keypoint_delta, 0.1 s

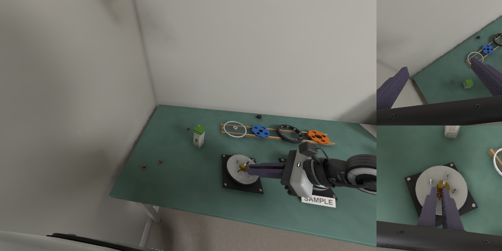R 238 443 219, -49 77 41, 63 -1 77, 11. L -99 -86 457, 40 76 52, 79 0 -61, 128. Base. Camera 517, 0 70 72, 100 0 0

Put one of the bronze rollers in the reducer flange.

R500511500503500503497500496 L500500500
